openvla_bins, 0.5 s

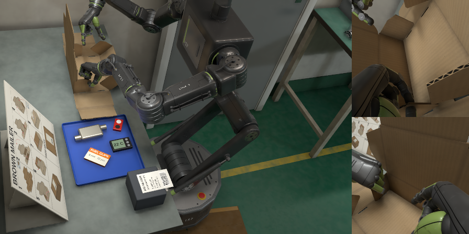R -359 -338 1822, 20 93 30, -75 34 -57, 58, tips 15 -2 125, 15 97 126, 6 44 74, -10 40 66, -21 39 59. L -376 -139 1751, -53 71 47, 51 71 -48, 0, tips 18 -37 105, 20 -51 107, 7 -45 63, -10 -43 56, -22 -42 51. Base. Camera 2112, 19 -65 -73

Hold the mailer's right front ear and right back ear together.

137 111 136 27 197 117 105 128 132 128 128 119 128 128 128 128 128 128 128 128 128 128 128 128 128 128 128 128 0 128 128 128 128 128 128 128 128 128 128 128 128 128 128 128 128 128 128
